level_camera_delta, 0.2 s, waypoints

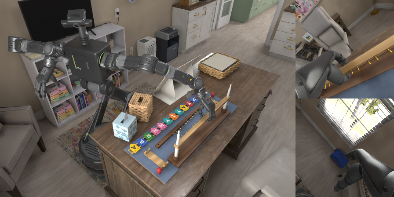R -542 689 944, 0 100 1, -43 0 -90, 96, tips 15 -12 123, 21 106 124, 4 106 125, -13 107 122, -28 104 102. L 338 895 943, -2 100 0, -74 -1 67, 33, tips 15 -25 124, 23 -72 125, 6 -73 125, -10 -41 59, -21 -38 56. Base. Camera 1838, -1 62 78, 100 1 0

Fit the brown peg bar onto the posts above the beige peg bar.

R500500500 L493480507500500500502t500503500i500500500m500500500r500501505l500499503 B500500500
